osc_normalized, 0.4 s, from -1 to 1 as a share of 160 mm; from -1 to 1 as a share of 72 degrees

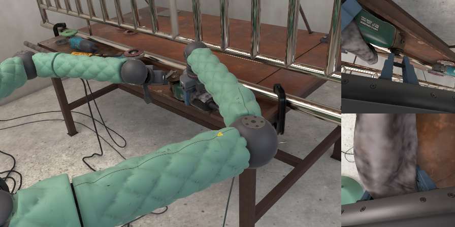R 901 66 36, 12 22 -97, 95 -30 5, 64. L 841 180 100, 77 27 -57, -40 91 -9, 18. Camera 81 -756 678, 55 66 -51, 72 -69 -11

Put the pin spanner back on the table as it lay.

[0.000, -0.001, 0.000, 0.000, 0.000, 0.000, 0.01, 0.008, 0.235, 0.050, -0.007, -0.021, -0.167, 1.00]
